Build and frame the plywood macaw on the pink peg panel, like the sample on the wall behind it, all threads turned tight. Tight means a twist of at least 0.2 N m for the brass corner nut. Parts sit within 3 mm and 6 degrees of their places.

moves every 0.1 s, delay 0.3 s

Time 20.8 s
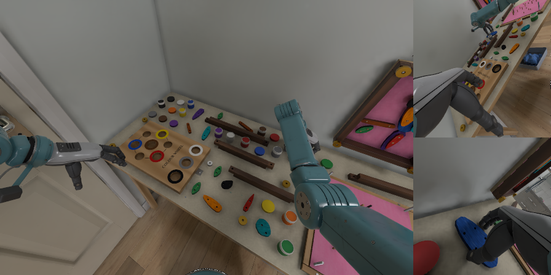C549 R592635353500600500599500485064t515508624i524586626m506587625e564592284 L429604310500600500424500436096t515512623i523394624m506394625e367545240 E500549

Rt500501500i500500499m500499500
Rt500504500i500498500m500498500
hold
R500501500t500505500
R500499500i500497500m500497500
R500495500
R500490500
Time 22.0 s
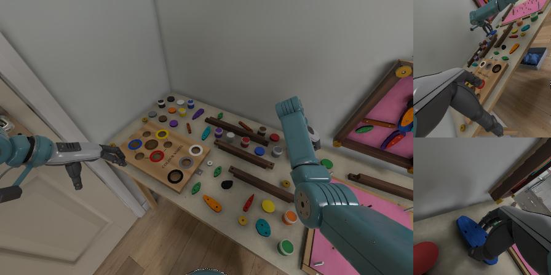C549 R592631353500600500599500485054t515513625i524581626m506581625e564591284 L429604310500600500423500436096t515512623i523394624m506394625e367544240 E500549

hold
hold
R500487499500498499500
R502475496500495499500
R505471488499485500500
R508475479499474500500e523522475
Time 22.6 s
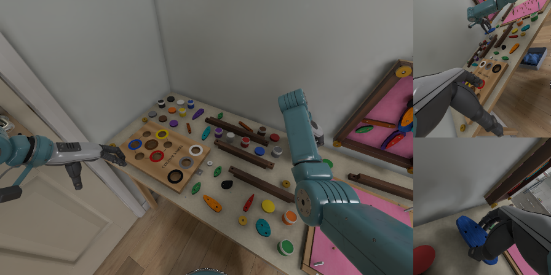C549 R592626353500600500599500485054t515513625i524581626m506581625e564591285 L429604310500600500424500436096t515512623i523394624m506394625e367544240 E500549

R510484474500468500500e529526465
R510493473499466500500
R510497473499466500500
R510499473500467500500
R510500473500467501500
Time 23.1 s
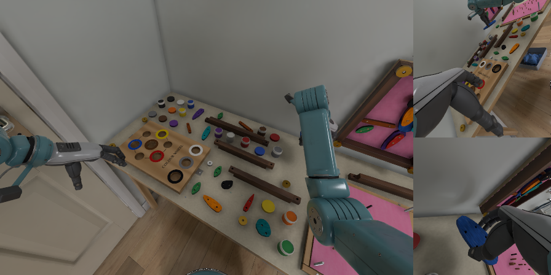C549 R595614346501600500598499518054t515513625i524581626m506581625e572598275 L429603310500600500423500436096t515512623i523394624m506394625e367544240 E500549

R510500474499467501500
R510499474500466500500
R510500474500466500500
R510500473500467500500t501505500i499497500
R510500473500467500500
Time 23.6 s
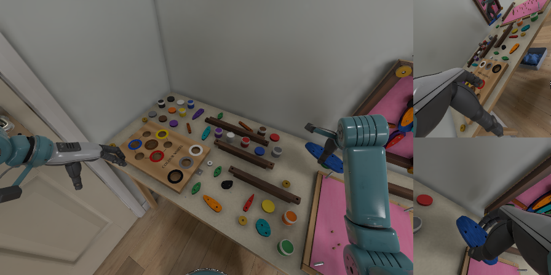C549 R600613331500600500569500572054t515513625i524581626m506581625e587606254 L429604310500600500423500436096t515512623i523394624m506394625e367544240 E500549

R510500473499467500500
R510500474499466501500
R510500474500466501500
R510500473500466501500
R510500473500467500500
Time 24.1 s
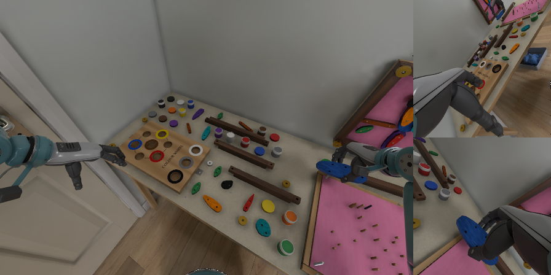C549 R605613317502600500515500599054t515513625i524581626m506581625e601603233 L429604310500600500423500436096t515512623i523394624m506394625e367544240 E500549

R510500473499467500500
R510500474499466500500
R510500474499466501500e513487495
R509500473500466501500
R509501473500466500500e517481494
